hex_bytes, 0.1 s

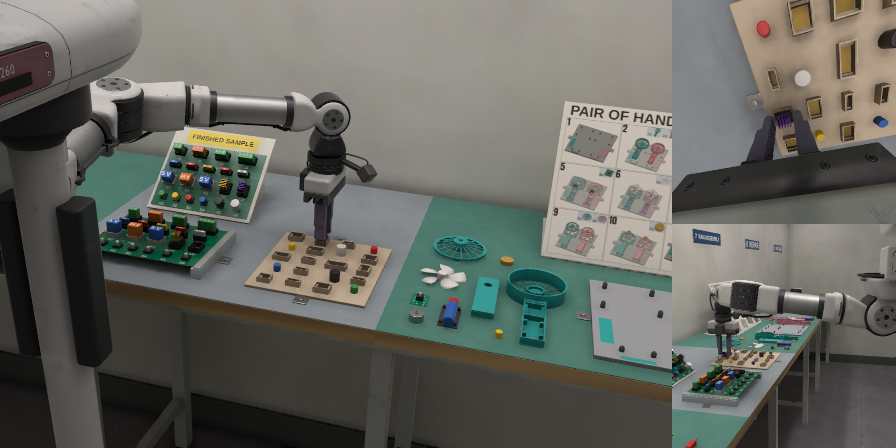R 3 592 1272, -1 100 0, -29 0 -96, 25. Camera 1427, 2 41 91, 100 -5 0

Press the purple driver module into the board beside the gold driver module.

800800800800800800FFF
